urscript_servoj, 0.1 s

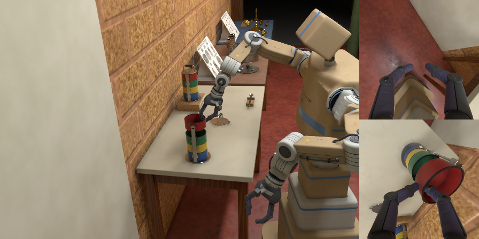R joints 118 6 -121 81 -67 5 150, 537 -163 949, 39 -12 -91, 90 28 35, 0, tips 0 -7 145, 0 6 146. L joints 113 78 -121 124 -61 -21 -94, 385 437 860, 43 4 -90, 64 -71 28, 25, tips 0 21 145, 0 -20 146. Torso joints 453. Base. Camera 527 1396 1722, 8 -89 -44, -100 -4 -9
servoj([2.0569, 0.0982, -2.1038, 1.4111, -1.1704, 0.0922, 2.6100]) # right
rq_move(255) # right
set_thumb([0.000, -0.007, 0.145]) # right
set_index([0.000, 0.006, 0.146]) # right
servoj([1.9710, 1.3636, -2.1179, 2.1610, -1.0665, -0.3723, -1.6492]) # left
rq_move(204) # left
set_thumb([0.000, 0.021, 0.145]) # left
set_index([0.000, -0.020, 0.146]) # left
set_torso([0.453])
set_base([0.000, 0.000, 0.0000])

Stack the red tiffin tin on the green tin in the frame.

servoj([2.0320, 0.0993, -2.1084, 1.4148, -1.1582, 0.0653, 2.6160]) # right
set_thumb([0.000, 0.012, 0.135]) # right
set_index([0.000, -0.027, 0.123]) # right
set_thumb([0.000, 0.022, 0.145]) # left
